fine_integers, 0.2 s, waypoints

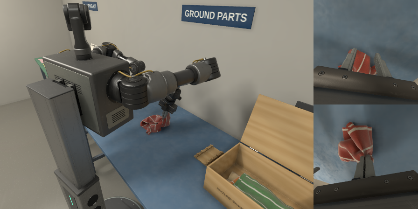R 484 -89 114, 0 30 -95, 0 -95 -30, 2. L 481 129 117, -1 0 -100, 100 0 -1, 46. Base. Camera -370 -711 803, 68 54 -49, 62 -79 -1
48430,-8882,11375,-28369,27,58,209,48077,12900,11654,-22185,-22226,114,4604,0,0,0

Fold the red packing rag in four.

48156,-10001,9870,-28036,36,48,0,48104,11401,11588,-22209,-22233,114,4604,-16,0,-1
